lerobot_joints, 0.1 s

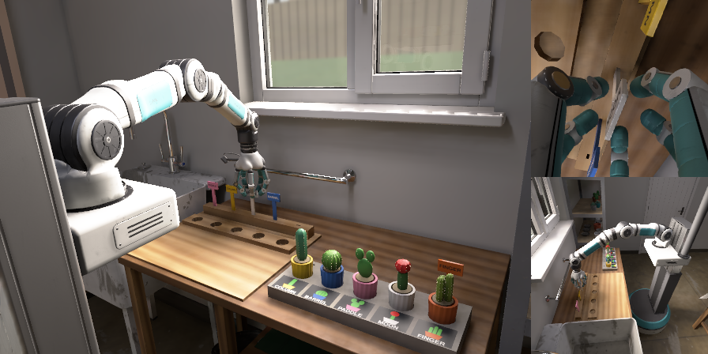R joints -15 73 47 0 60 52, 756 192 902, 0 0 -100, 80 -59 0, 42, tips 0 -29 146, 28 -9 146, 17 24 147, -17 24 147, -28 -9 146. Torso joints 792. Base. Camera -286 -651 1383, 76 57 -31, 58 -81 -7
{"j1.pos": -15.4, "j2.pos": 73.0, "j3.pos": 47.1, "j4.pos": -0.2, "j5.pos": 59.6, "j6.pos": 51.9, "grip.pos": 27, "thumb_x.pos": 0.0, "thumb_y.pos": -29.3, "thumb_z.pos": 146.4, "index_x.pos": 27.9, "index_y.pos": -9.2, "index_z.pos": 146.5, "middle_x.pos": 17.3, "middle_y.pos": 23.6, "middle_z.pos": 146.8, "ring_x.pos": -17.2, "ring_y.pos": 23.6, "ring_z.pos": 146.9, "little_x.pos": -27.9, "little_y.pos": -9.0, "little_z.pos": 146.4, "t1.pos": 792.1, "forward.pos": 0.0, "left.pos": 0.0, "turn_left.pos": 0.0}

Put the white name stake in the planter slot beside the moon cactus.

{"j1.pos": -15.4, "j2.pos": 73.0, "j3.pos": 47.1, "j4.pos": -0.2, "j5.pos": 59.6, "j6.pos": 52.0, "grip.pos": 21, "thumb_x.pos": 0.0, "thumb_y.pos": -25.8, "thumb_z.pos": 146.4, "index_x.pos": 24.2, "index_y.pos": -8.3, "index_z.pos": 146.5, "middle_x.pos": 14.6, "middle_y.pos": 20.0, "middle_z.pos": 146.8, "ring_x.pos": -14.1, "ring_y.pos": 19.0, "ring_z.pos": 146.9, "little_x.pos": -24.2, "little_y.pos": -8.0, "little_z.pos": 146.4, "t1.pos": 792.1, "forward.pos": 0.0, "left.pos": 0.0, "turn_left.pos": 0.0}
